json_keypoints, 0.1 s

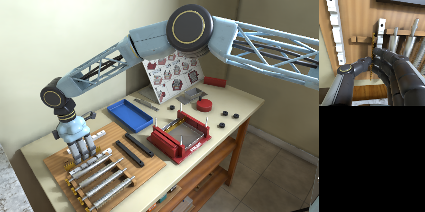R 874 322 55, -10 2 -99, -98 16 10, 0, tips 0 -11 176, 30 10 177, 0 10 178, -30 10 178. Base. Camera 274 586 697, 50 -64 -59, -80 -60 -3
{"arm": {"points": [886.1, 318.9, 174.7, 883.8, 320.0, 54.3, 864.2, 323.3, 56.4], "thumb": [0.0, -10.5, 175.6], "index": [30.3, 10.3, 177.4], "middle": [0.0, 10.1, 177.7], "ring": [-30.3, 9.8, 177.8]}, "base": [0.0, 0.0, 0.000]}

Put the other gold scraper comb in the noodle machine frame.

{"arm": {"points": [885.6, 318.7, 195.3, 882.8, 319.6, 74.9, 863.2, 322.9, 77.0], "thumb": [0.0, 9.0, 165.5], "index": [30.3, -0.4, 172.7], "middle": [0.0, -0.2, 173.4], "ring": [-30.3, -0.3, 173.6]}, "base": [0.1, 0.0, 0.000]}
